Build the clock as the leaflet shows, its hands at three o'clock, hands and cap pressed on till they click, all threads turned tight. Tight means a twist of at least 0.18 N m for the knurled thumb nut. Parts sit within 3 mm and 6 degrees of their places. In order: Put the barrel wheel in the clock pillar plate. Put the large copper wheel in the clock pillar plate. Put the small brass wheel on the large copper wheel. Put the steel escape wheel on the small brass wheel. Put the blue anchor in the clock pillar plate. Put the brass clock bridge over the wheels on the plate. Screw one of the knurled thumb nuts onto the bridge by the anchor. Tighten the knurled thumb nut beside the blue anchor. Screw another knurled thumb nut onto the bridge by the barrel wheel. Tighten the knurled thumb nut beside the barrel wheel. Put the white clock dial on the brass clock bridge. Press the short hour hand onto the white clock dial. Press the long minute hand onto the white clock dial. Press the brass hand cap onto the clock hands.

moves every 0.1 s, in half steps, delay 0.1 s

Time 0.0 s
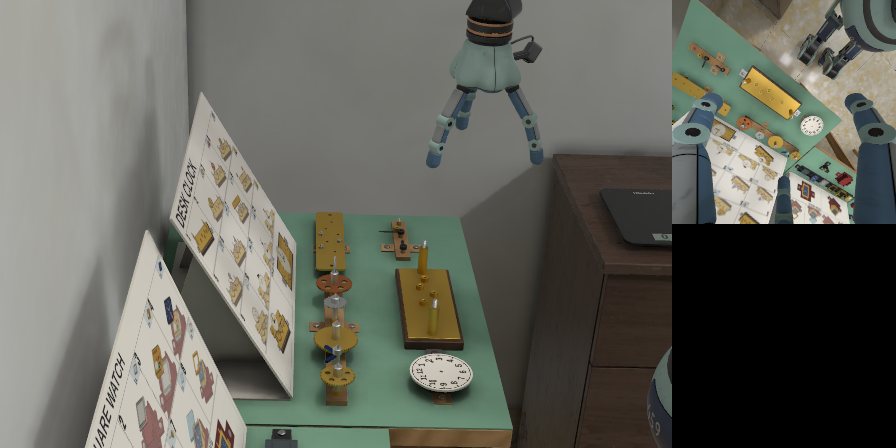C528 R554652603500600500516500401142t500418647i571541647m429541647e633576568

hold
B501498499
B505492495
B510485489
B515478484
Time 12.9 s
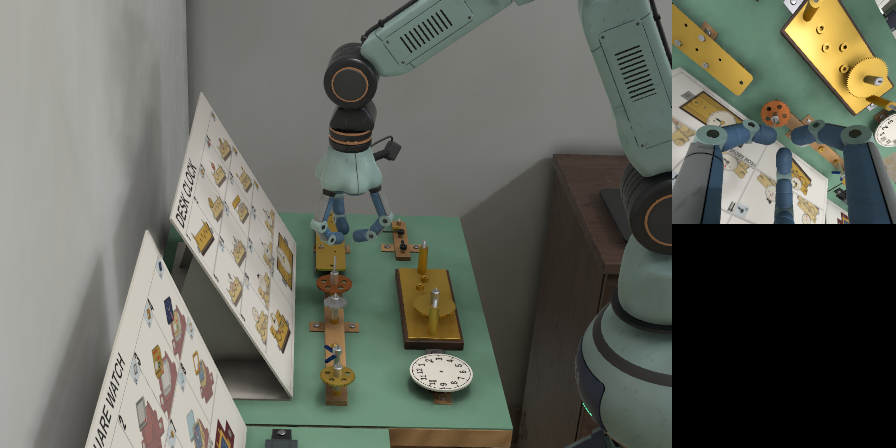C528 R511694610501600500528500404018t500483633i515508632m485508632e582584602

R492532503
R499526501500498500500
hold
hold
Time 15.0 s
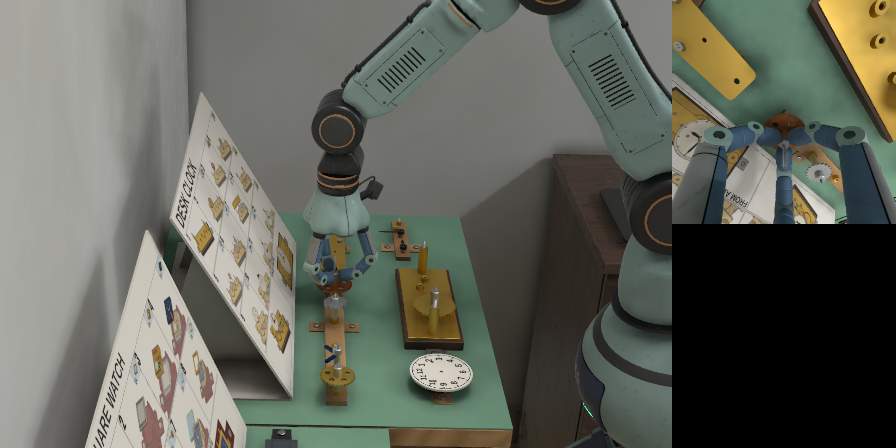C528 R508712612500600500536500407010t500488633i511507633m489507633e571590603

Rt500502497i495497496m505497496
Rt500506495i491495492m509494492
Rt500508493i487493489m512493489
R500494500t500508495i488494491m511493491
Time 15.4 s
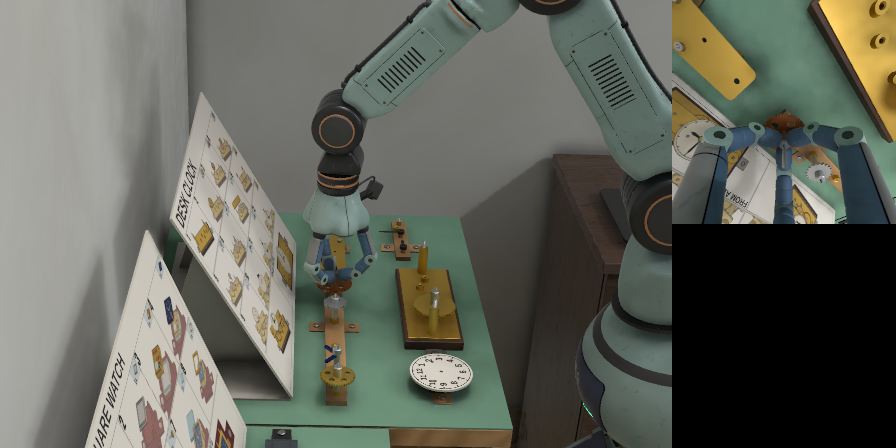C528 R508712612500600500536500407007t500489632i510506632m490506632e571590603

R500482500
R503472500
R507466498
R521472497500502500500
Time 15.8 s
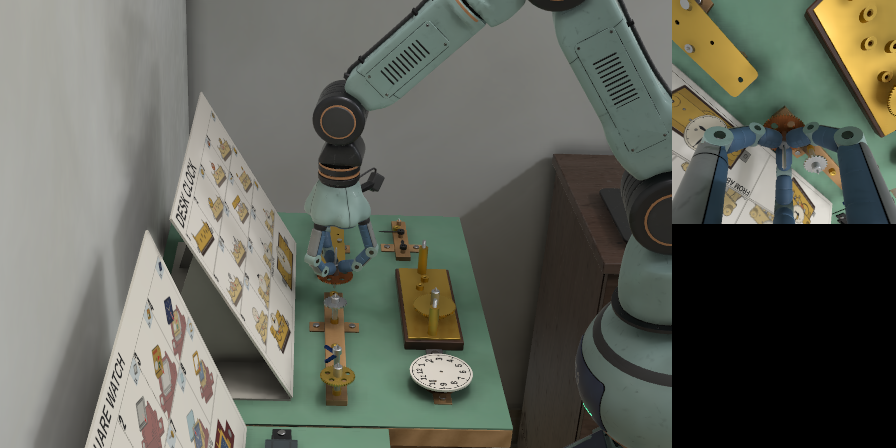C528 R508707611500600500536500407007t500489631i510506632m490506632e573588603

R541484493
R563496489500504500500
R580500486500508500500
R590500484500508500500
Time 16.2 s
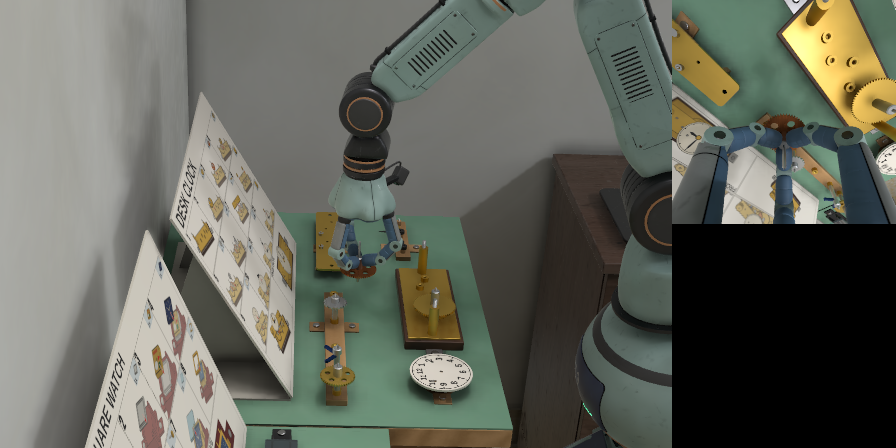C528 R519704610500600500533500406007t500489631i510506632m490506632e582584602

R593500484501506499500
R583500485
R559500488499500499500
R536500492
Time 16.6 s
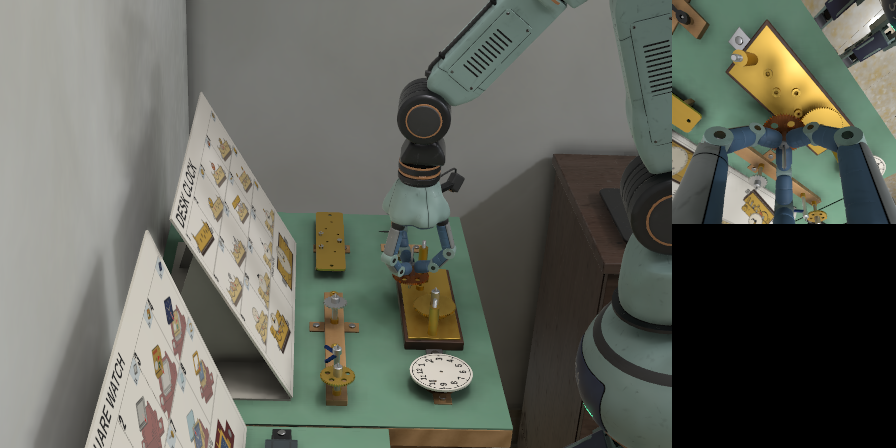C528 R537704606500600500530501405007t500489631i510506632m490506632e596579600

R515500498
hold
hold
R501504496
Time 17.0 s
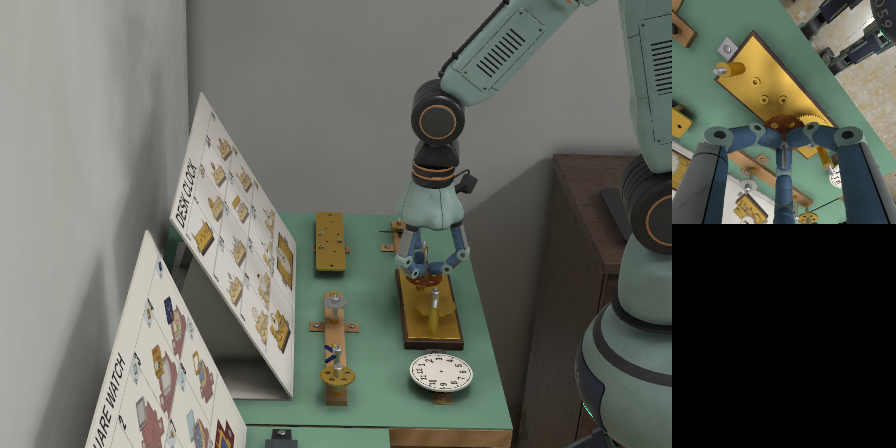C528 R541704606500600500530500405007t500489631i510506632m490506632e599578600

R504510493
R503514494
R500516500
R499516501
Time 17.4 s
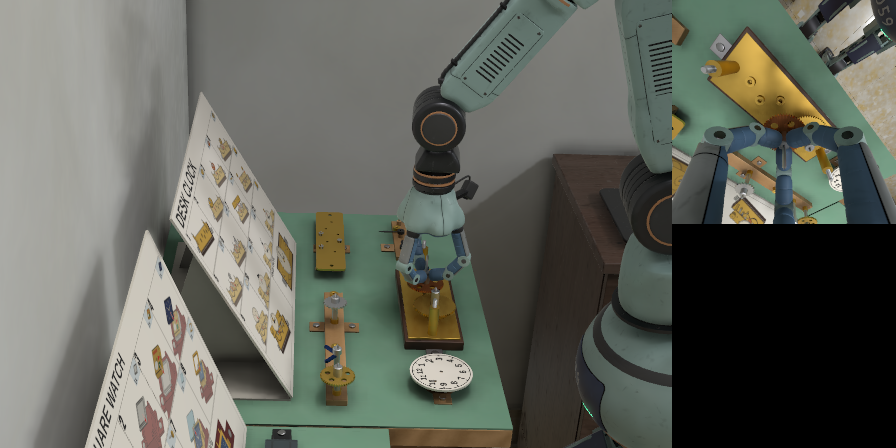C528 R541707605500600500530500405007t500489631i510506632m490506632e598578600

R500514500
R500508500
R500502500
hold
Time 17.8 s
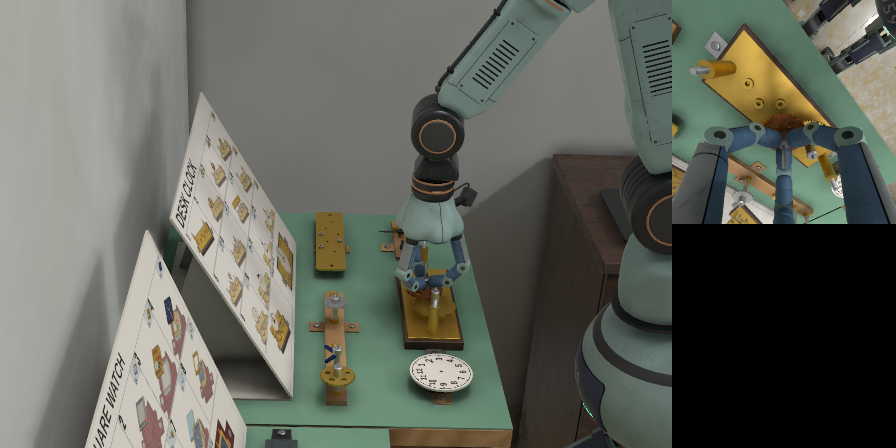C528 R541709605500600500530500405007t500489631i510506632m490506632e595579600

hold
R500500500t500504497i494497496m506497496
Rt500499500i499500500m501500500
Rt500498500i502501500m498501500
Rt500496500i504502500m496502500
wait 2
Rt500498500i502501500m498501500
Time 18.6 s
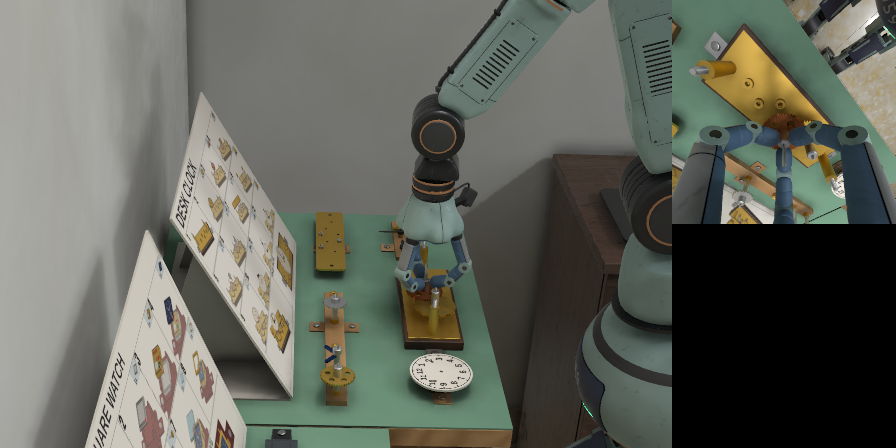C528 R541709605500600500530500405014t500485632i513507632m487507632e595579600

hold
R500494500t500498501
R500484500t500499501
R500472500
R500460500
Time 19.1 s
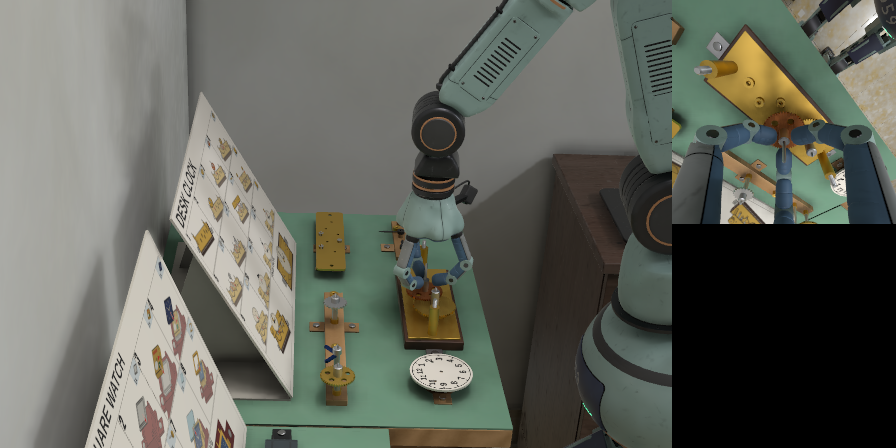C528 R541708605500600500530500405018t500483632i515508632m485508632e597578600

R499452499500506500500
R498448493500514500500
R490456481501522499500
R480474466501528499500
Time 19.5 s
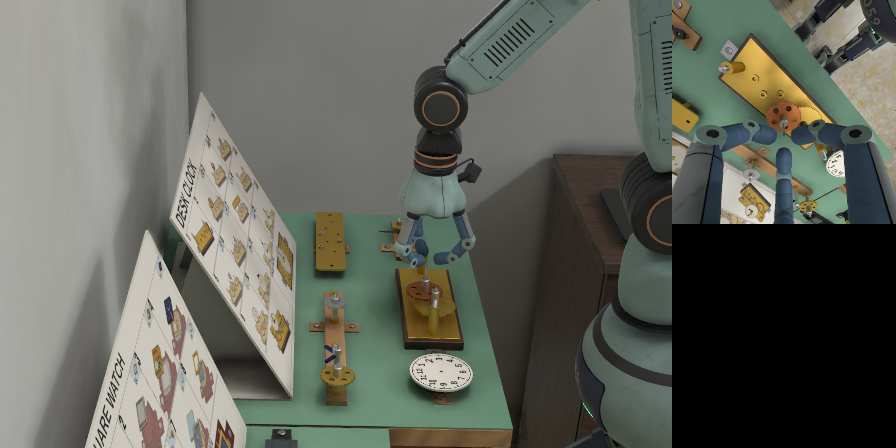C528 R541698604500600500525500403019t500482633i515508632m485508632e605576600

R466488448500530500500
R456496429499530499500
R452500419499530499500
R447502412499530501500
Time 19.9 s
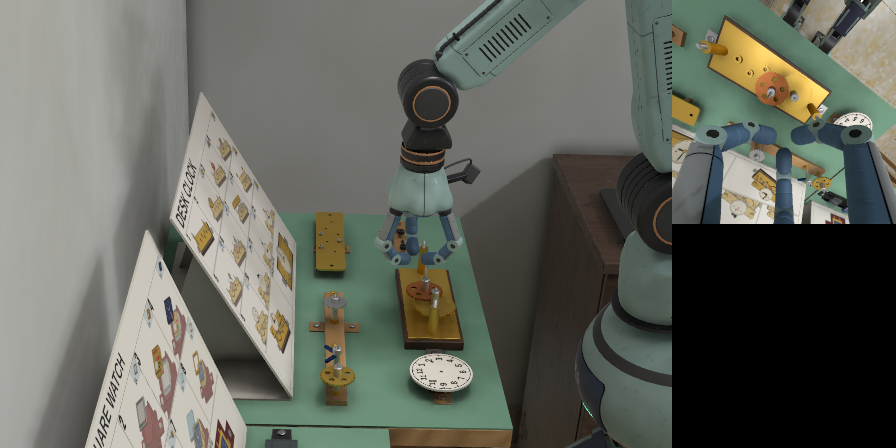C528 R534694593500600501504501400019t500482633i515508632m485508632e602577600

R448500411499530501500
R448500411499530501500
R447500412497530500500
R445500411497530500500
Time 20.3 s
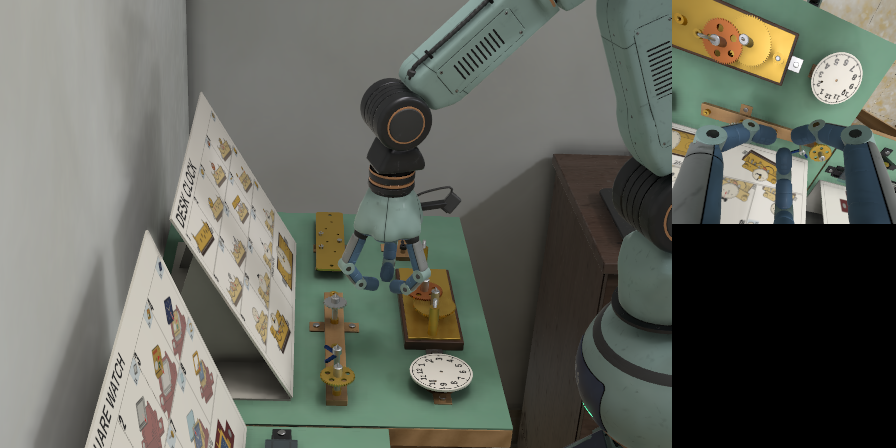C528 R523694574500600501481501402019t500482633i515508632m485508632e590580595

R452502419499530501500
R456502429499532501500
R467510447500530500500
R478526464500530500500
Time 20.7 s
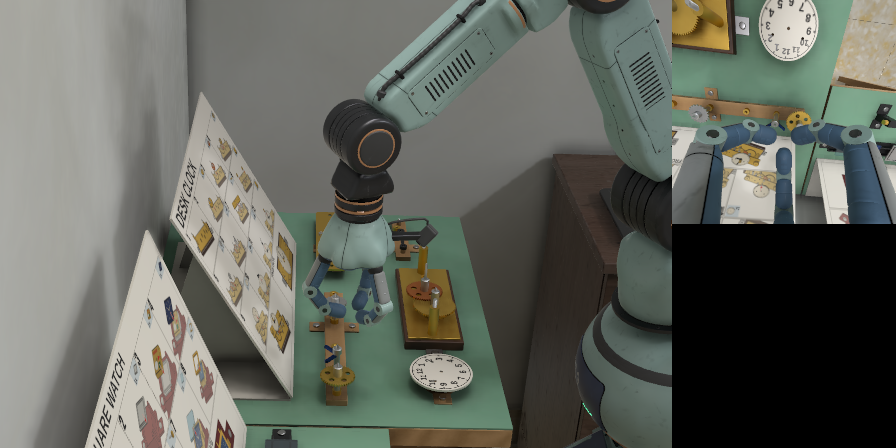C528 R512694556500600500459501409019t500482633i515508632m485508632e579586588

R489536479499524501500
R495536493499512501500
R500526500
R500514500
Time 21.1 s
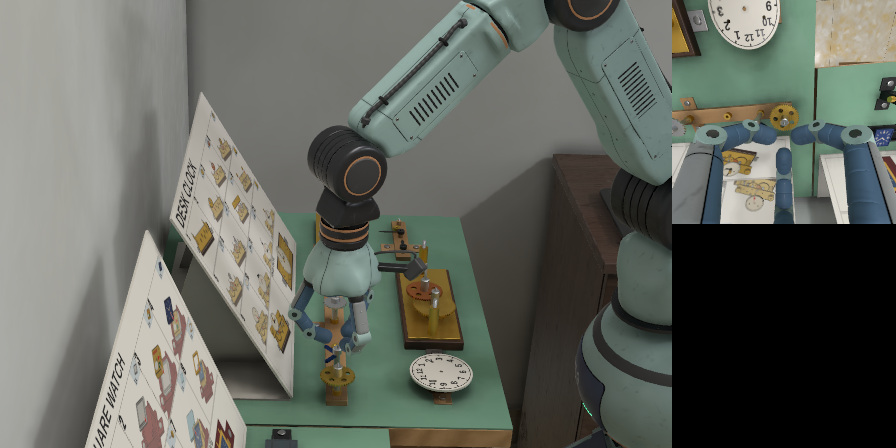C528 R509701551500600501444501417019t500482633i515508632m485508632e573590584

R500504500
hold
hold
R500514500
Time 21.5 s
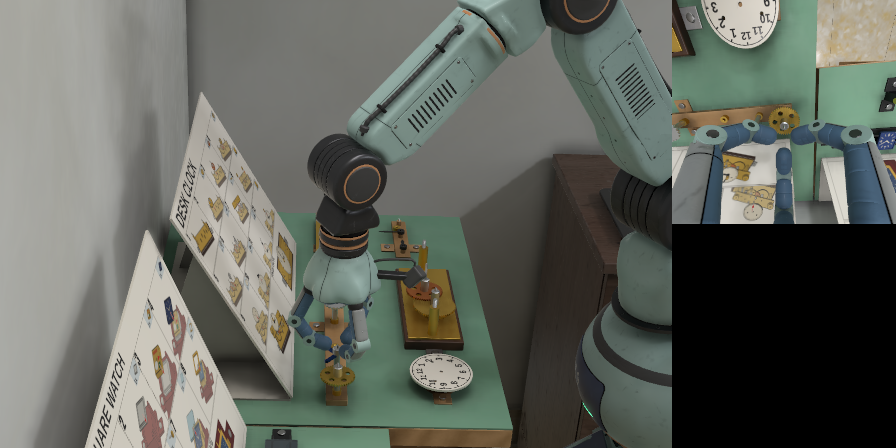C528 R509703551500600500444500417019t500482633i515508632m485508632e573590584

R500528500
R500534500
R500532500
R500524500
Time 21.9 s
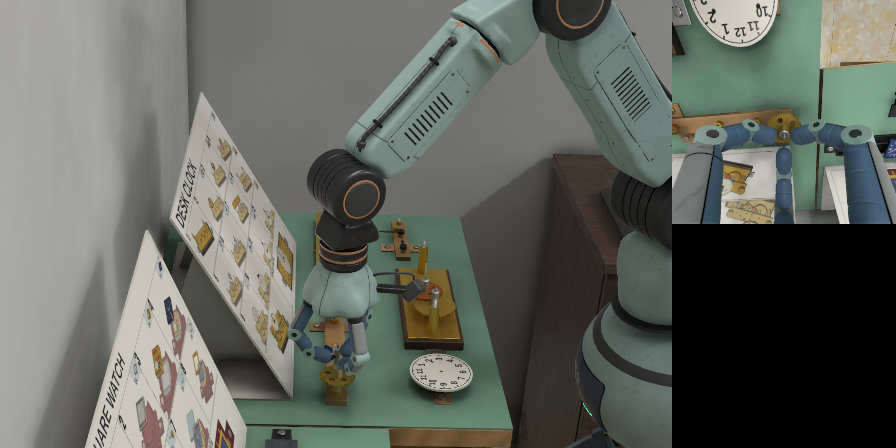C528 R509708551500600500444501417019t500482633i515508632m485508632e571592583

R500516500
hold
hold
R500500500
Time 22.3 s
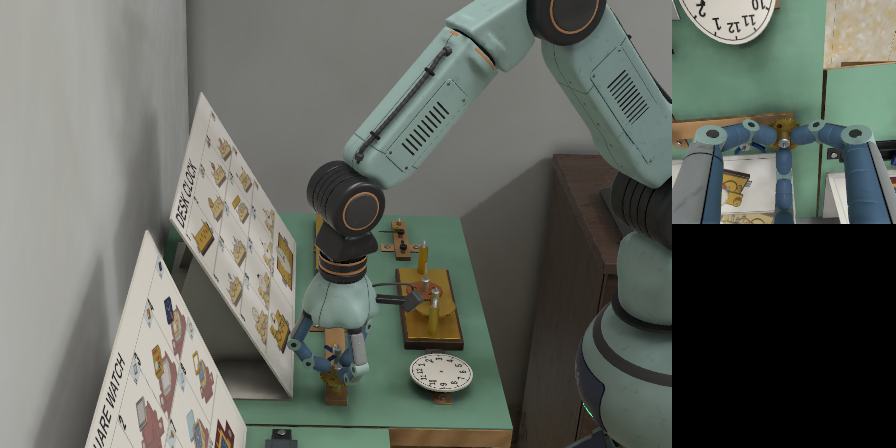C528 R509711551500600500444500417019t500482633i515508632m485508632e569593582

hold
Rt500505500i496498500m504498500
hold
Rt500505500
Rt500504500i496498500m504498500
Rt500499500i496498500m504498500
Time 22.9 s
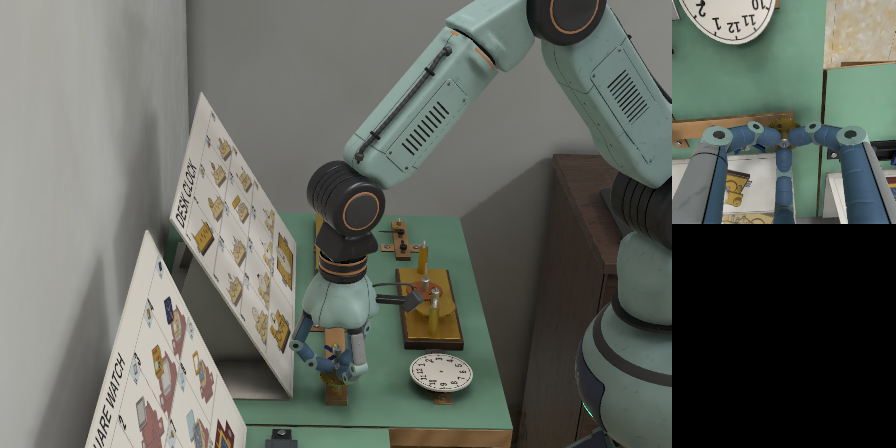C528 R509711551500600500444500417010t500487633i512507632m489507632e569593582

Rt500501498i498499498m502498498
Rt500505496i494496495m506496495
Rt500509494i490494491m510494491
Rt500509494i489494491m511494491
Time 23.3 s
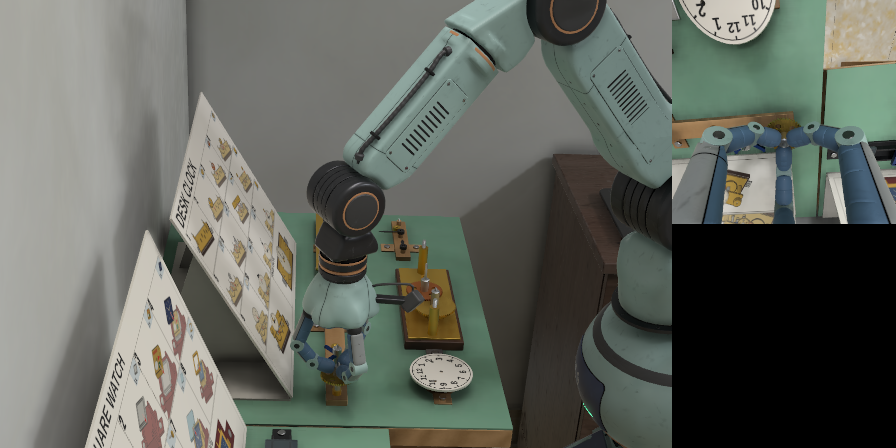C528 R509711551500600500444500417007t500488632i510505632m490506632e569593582

R500490500t500508495m510494492
R500478500
R501470501
R506466505
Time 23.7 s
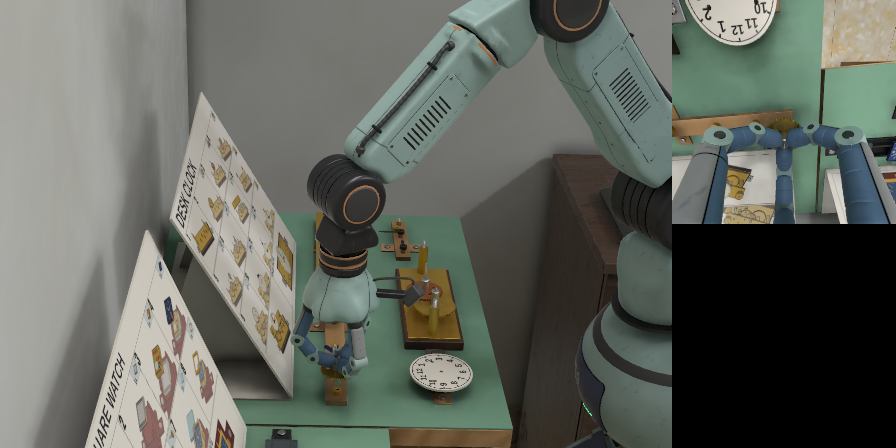C528 R509708551500600500444500417007t500489631i510505631m490506631e570593583

R516476515
R530488527
R539494543500502500500
R540496557500504500500
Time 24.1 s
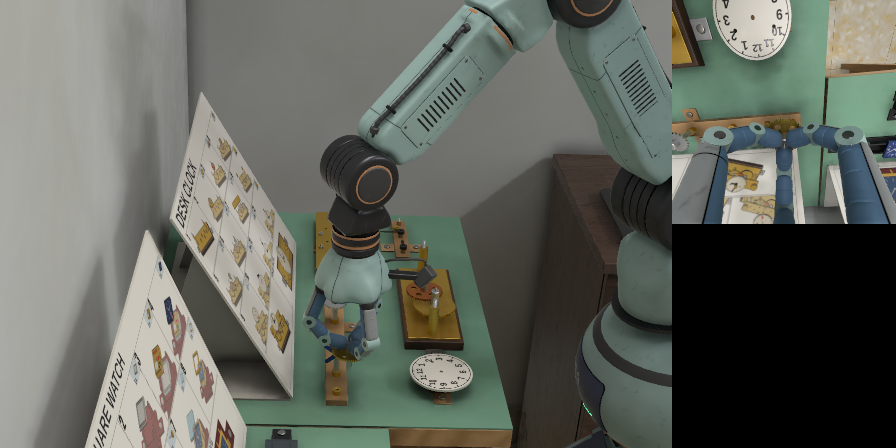C528 R514704555500600500444500417007t500489631i510505631m490506631e575589586

R531494571500504500500
R519492578500504500500
R515492586
R512492586501504499500
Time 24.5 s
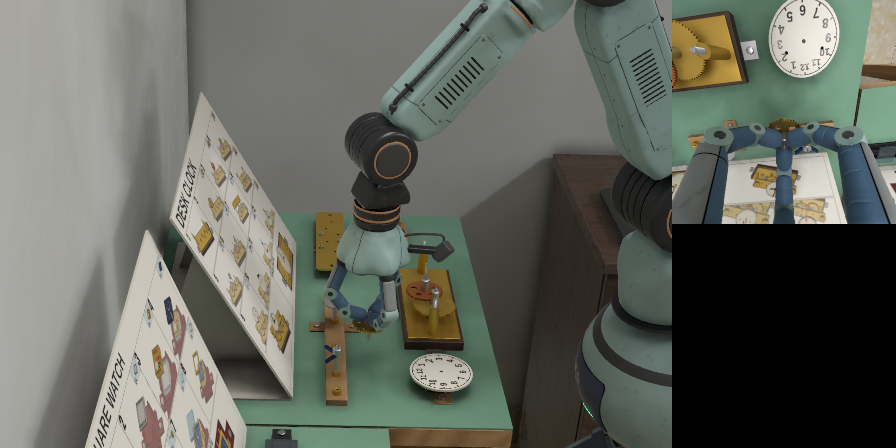C528 R520703571500600500442499419007t500489631i510505631m490506631e582584592

R512490589
R512490589501504499500
R513492587
R513492587500502500500
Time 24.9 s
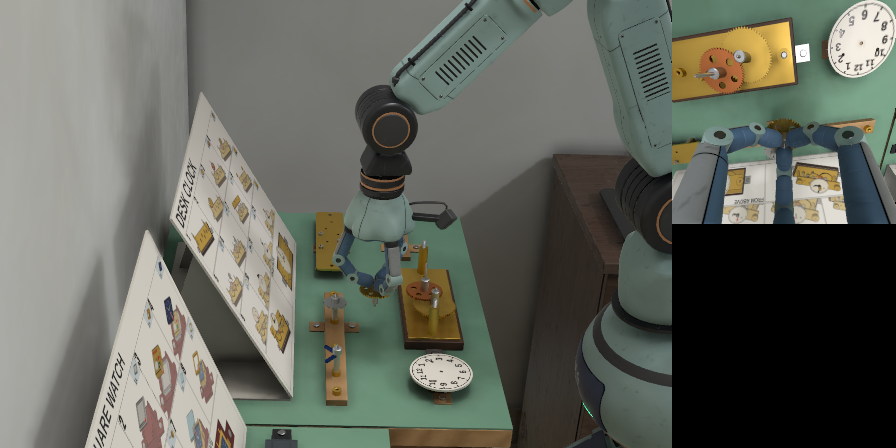C528 R522701591500600499439500421007t500489631i510505631m490506631e587581598

R515492586500504500500
R520490582503504500500
R538492566503504500500
R557494551
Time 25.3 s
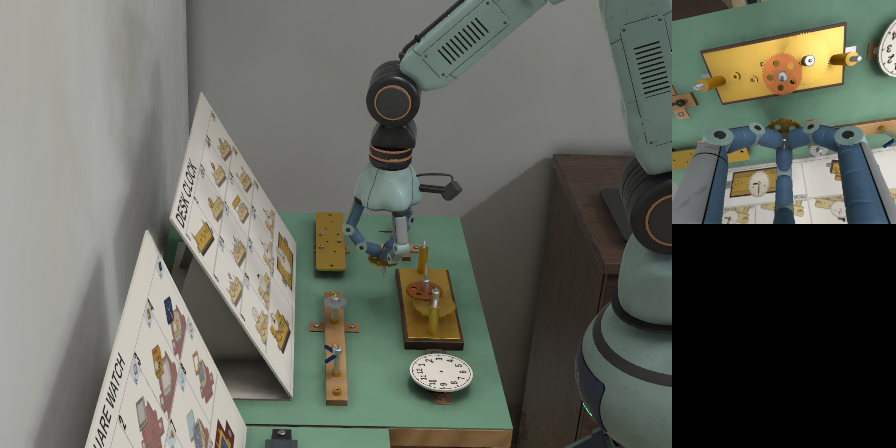C528 R527699609500600499437500422007t500489631i510505631m490506631e592580601

R571498523
R575500503501502499500
R562500494
R544500493
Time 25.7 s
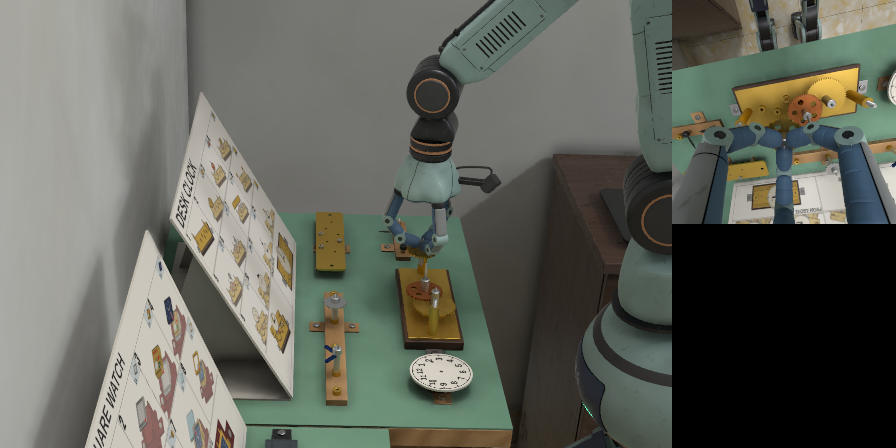C528 R542698613500600500436500423007t500489632i510505631m490506631e603577600

R522500496
hold
hold
hold
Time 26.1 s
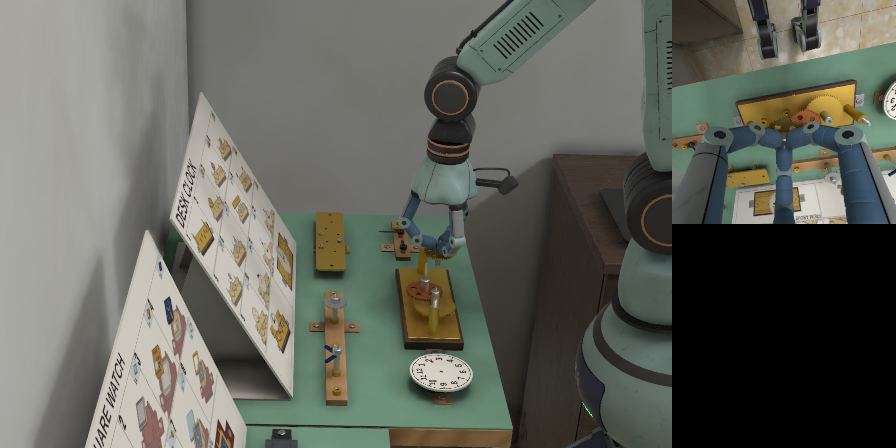C528 R546698613500600500436500423007t500489631i510505631m490506631e608576599

R498504496
R497510492
R497518495
R499524499
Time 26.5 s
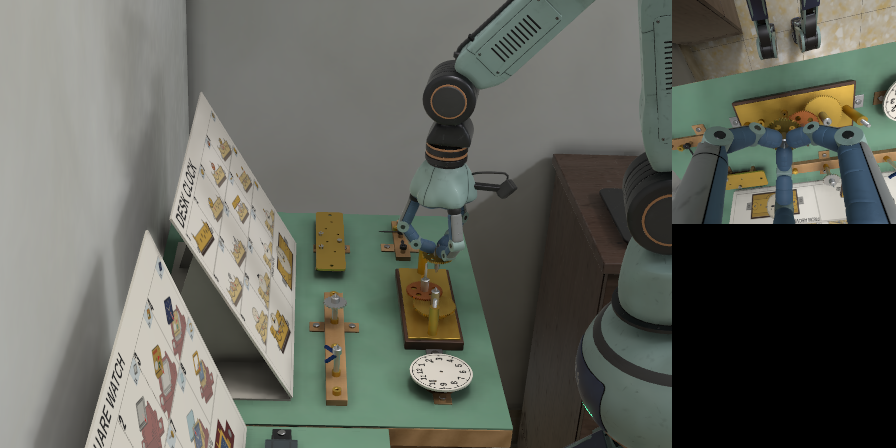C528 R546700611501600500436500423007t500489632i510505631m490506631e607576599

R500528500
R500526500
R501524501
R500520500
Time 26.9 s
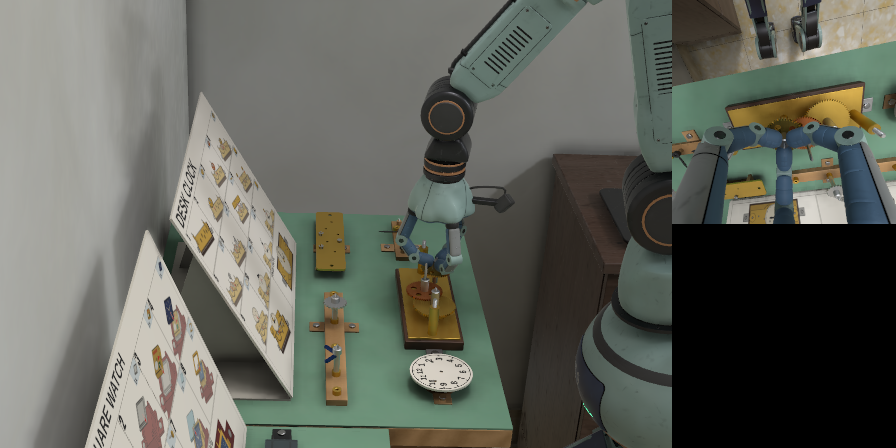C528 R546706611501600500436500423007t500489632i510505631m490506631e602577600

R500516500t500507496m509493492
R500514500
hold
R500502500
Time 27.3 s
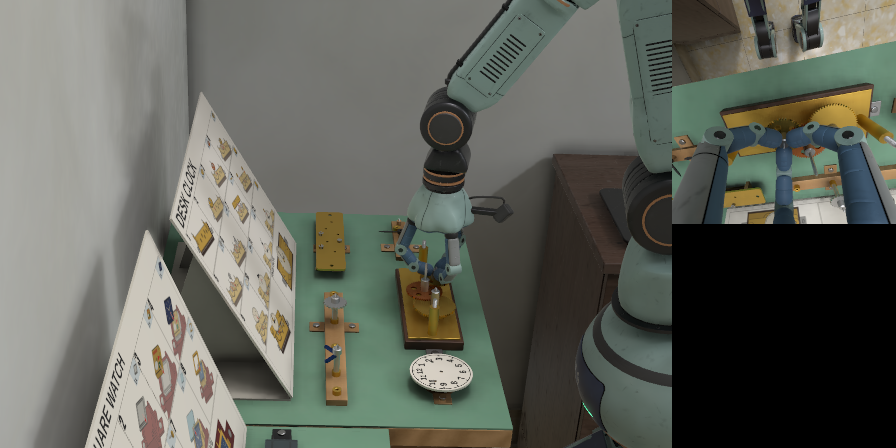C528 R545709612501600500436500423007t500489632i510505631m490506631e598578601

hold
hold
Rt500504498i494497496m505496496
Rt500500499i499500500m501500500
Rt500498500i502501500m498501500
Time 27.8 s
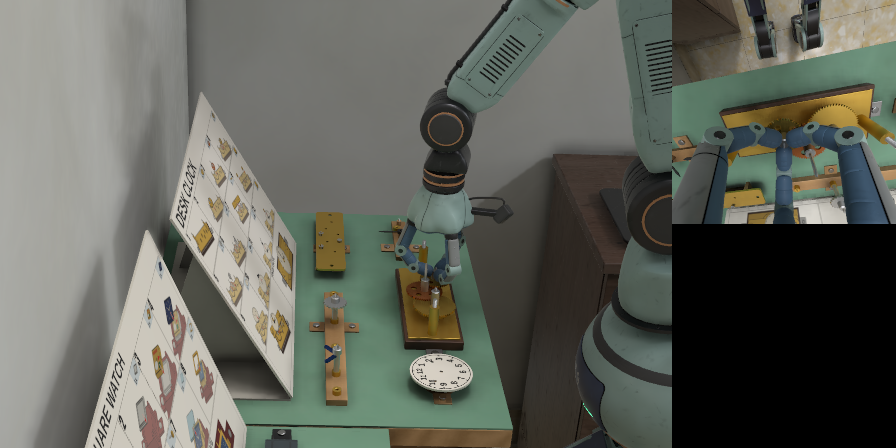C528 R546709611500600500436500423007t500489632i510505631m490506631e598578601

Rt500496500i504502500m496502500
Rt500496500
hold
hold
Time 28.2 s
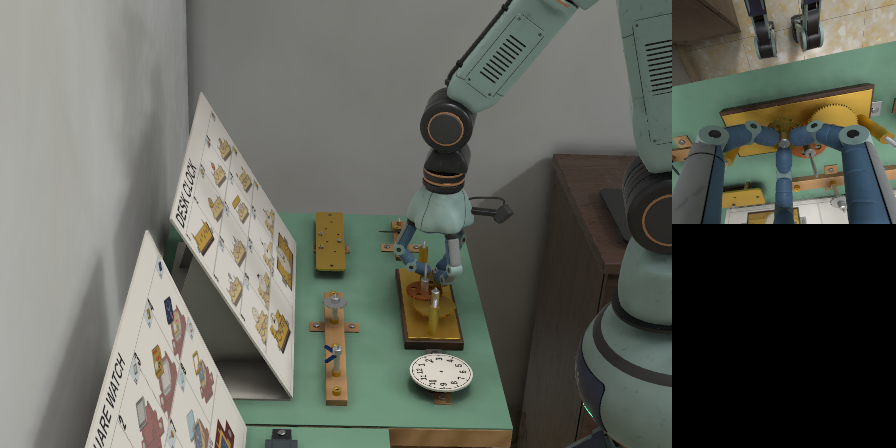C528 R546709611500600500436500423016t500484632i514507632m487508632e598578601

Ri501501501m499501501
R500494500t500499501m499501501
R500484500
R500472500
R500458500m499500500
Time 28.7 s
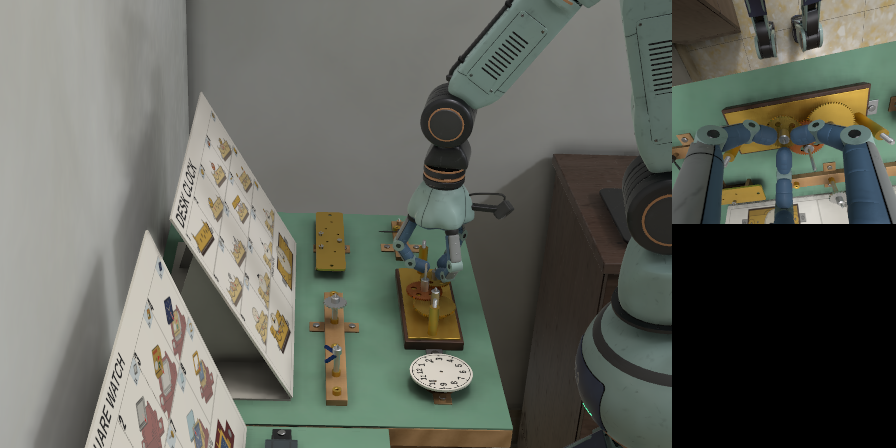C528 R546707611500600500436500423018t500483633i515508632m486509632e599578601

R497450500500504500500
R493448496500514500500
R480456490500524500500
R462474482500528500500
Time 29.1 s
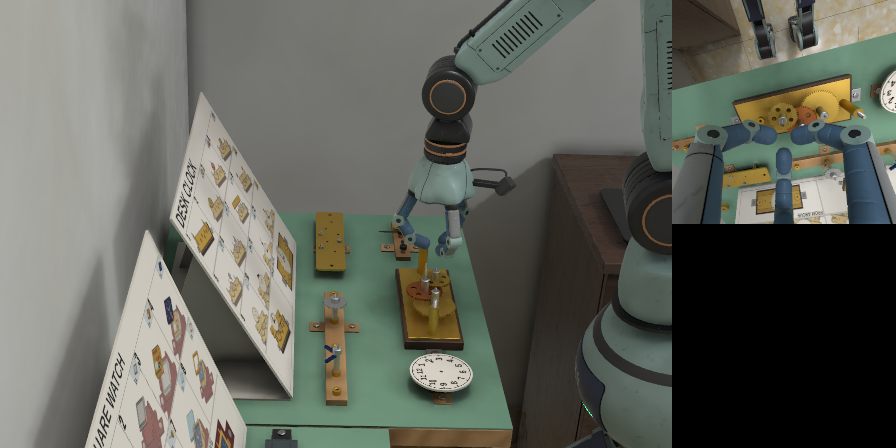C528 R544696611500600500431500428018t500483633i515508632m485508632e608576599

R440490474500530500500
R422498465500532500500
R411500458500532500500
R408500456500530500500
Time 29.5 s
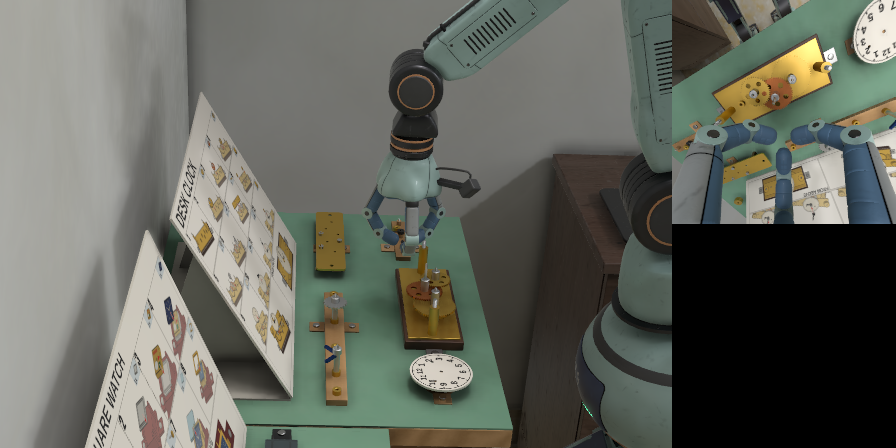C528 R530694604500600500416501446018t500483633i515508632m485508632e601577600

R413500460499530501500
R424502465499530501500
R443510473499532501500
R461526481499532501500
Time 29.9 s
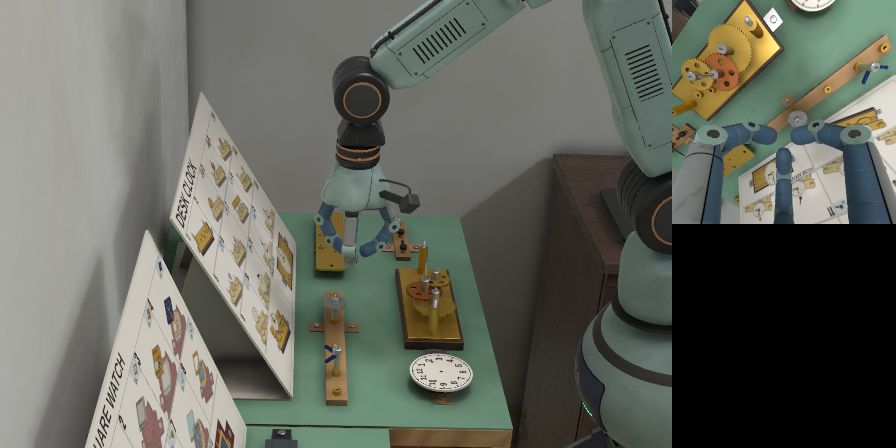C528 R512694596501600500406501467018t500483633i515508632m485508632e585582599

R477536490499524501500
R493538496499512501500
R500528500
hold
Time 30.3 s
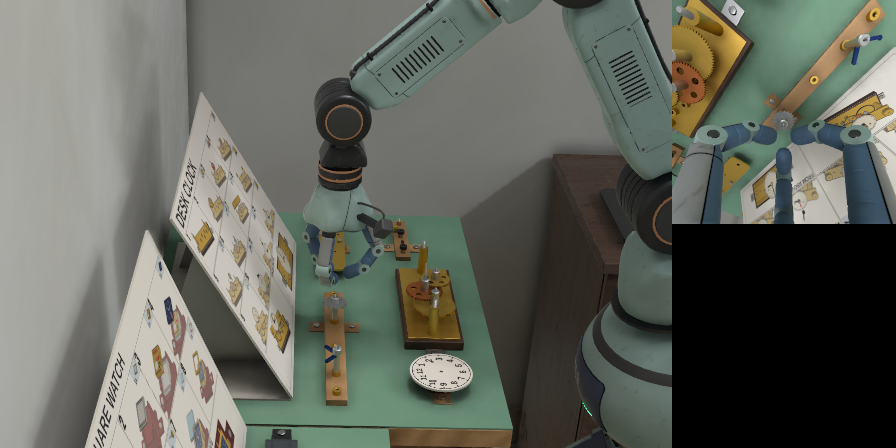C528 R508702594500600500402500481018t500483633i515508632m485508632e578586598

R500502500
hold
hold
R500512500
R500526500
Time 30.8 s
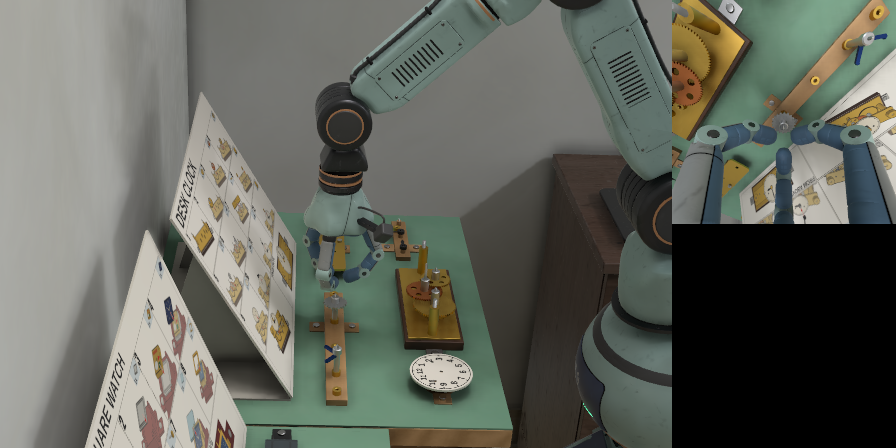C528 R508703594500600499402500481018t500483633i515508632m485508632e577586598

R500530500
R501526499
R501520499
R500514500
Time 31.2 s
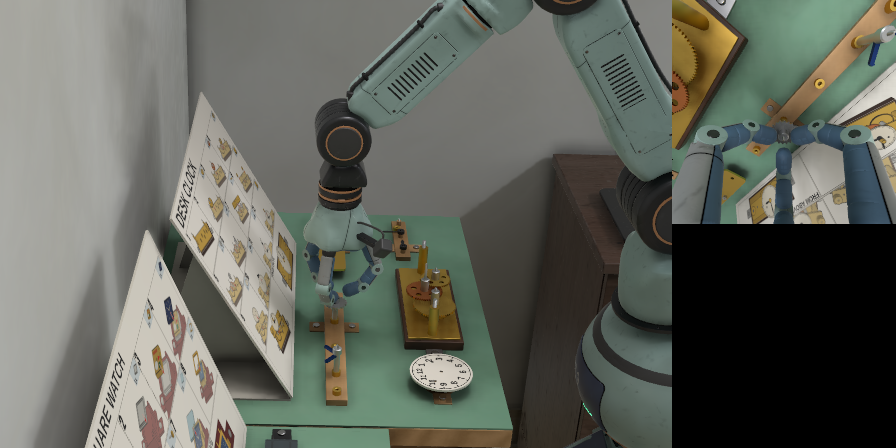C528 R508709594500600499402500481018t500483633i515508632m485508632e574588598

R500508500
hold
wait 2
Rt500505500i496498500m504498500
hold
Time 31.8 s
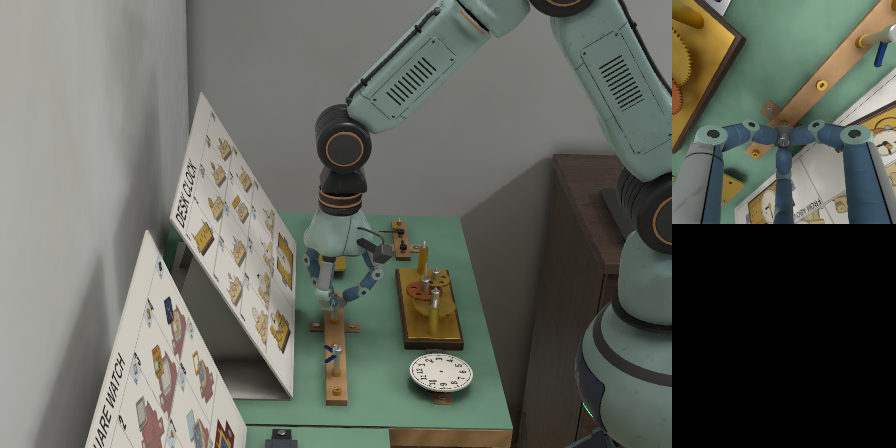C528 R508710594500600499402500481018t500483633i515508632m485508632e573589598

Rt500505500i496498500m504498500
Rt500505500i496498500m504498500
Rt500505500i496498500m504498500
Rt500499500i496497500m500499500
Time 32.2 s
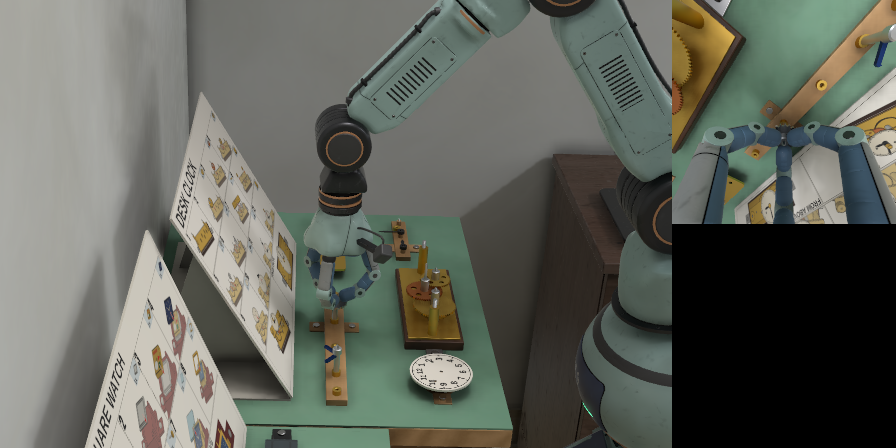C528 R508710594500600499402500481008t500489633i511506633m489506633e573589598

Rt500501498i498498498m503498498
Rt500503497i496497496m505497496
R500496500i496498496
R500486500
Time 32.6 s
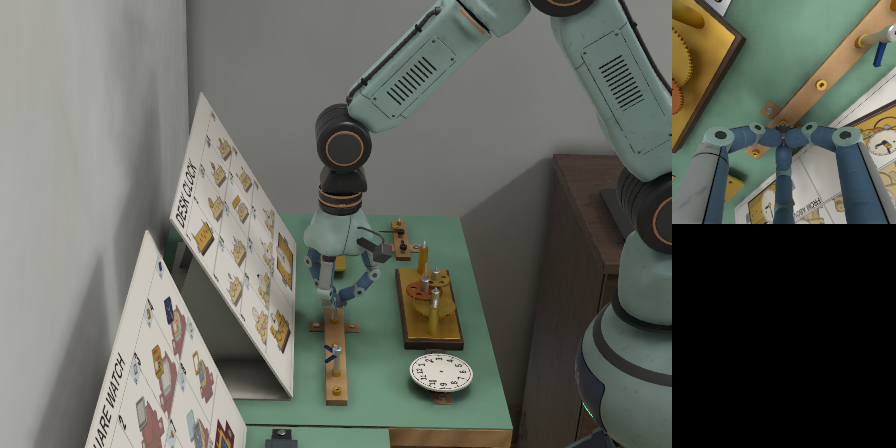C528 R508710594500600499402500481006t500489632i509505632m489506633e573589598

R500474503t500504498
R503468505
R512472513m505497496
R523484528
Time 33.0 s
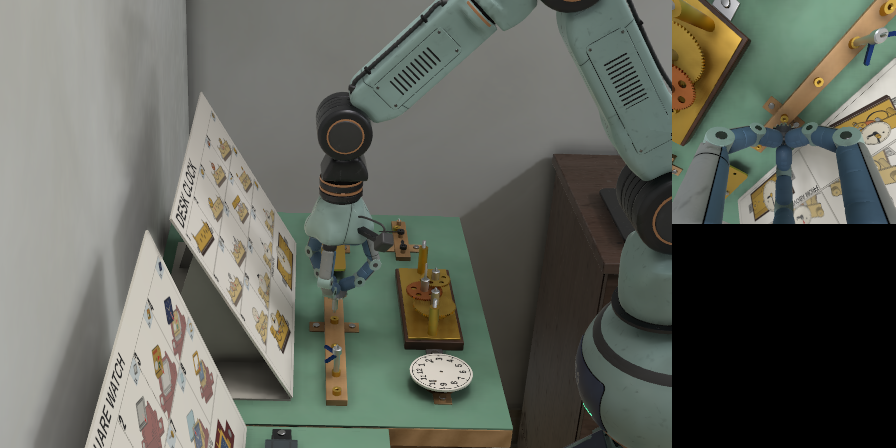C528 R509705594500600499402500481006t500490633i509505632m490506633e576587598

R537496546
R547500561
R557500565
R564498563
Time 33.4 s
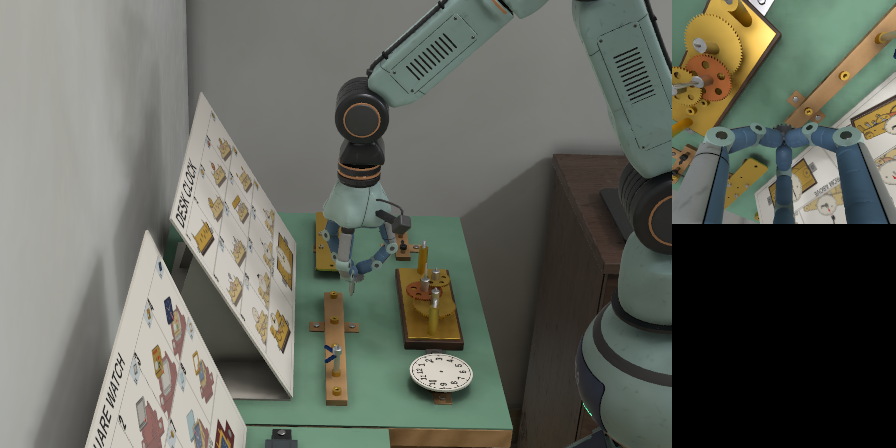C528 R516703604500600499402500481006t500490633i509505632m490506633e582584601

R572500554t500504497i495497496m506496495
R579500541t500505497i494497496m507496495
R572500524i494497495
R557500511
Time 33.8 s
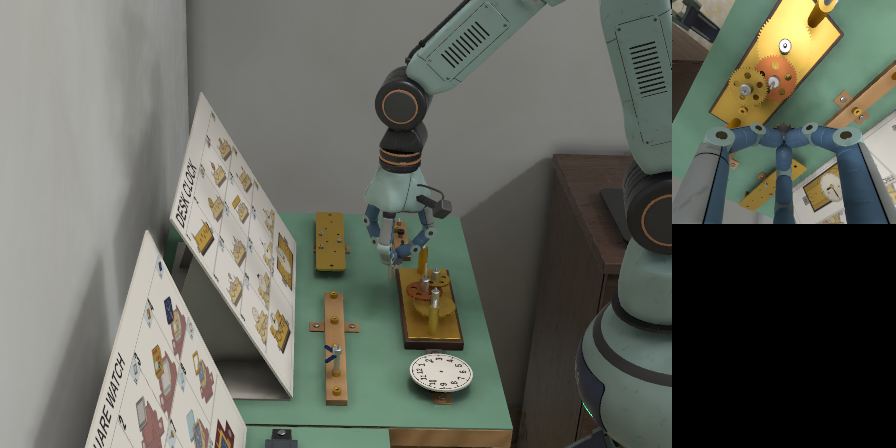C528 R532703615500600499402499481006t500490633i509505632m490506633e593580602

R533500502m507495494
R513500501501500499500
hold
R500500500501500499500
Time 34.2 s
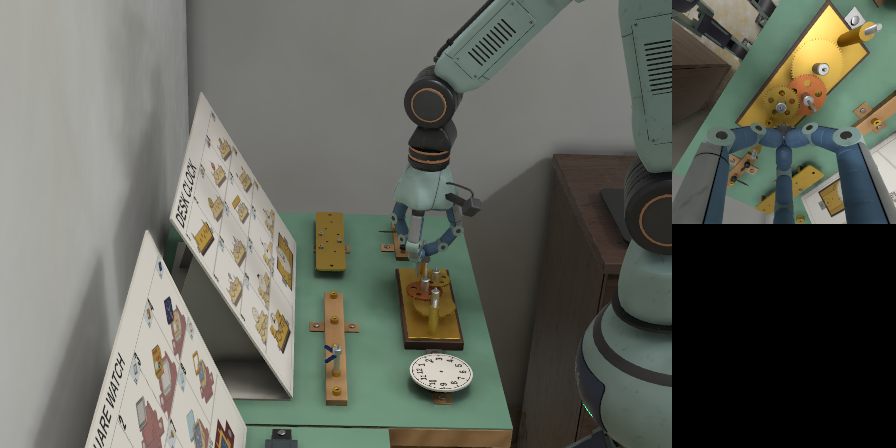C528 R540703617500600500402500481006t500490633i509505632m490506633e598578601

hold
hold
R503504497
R505510494
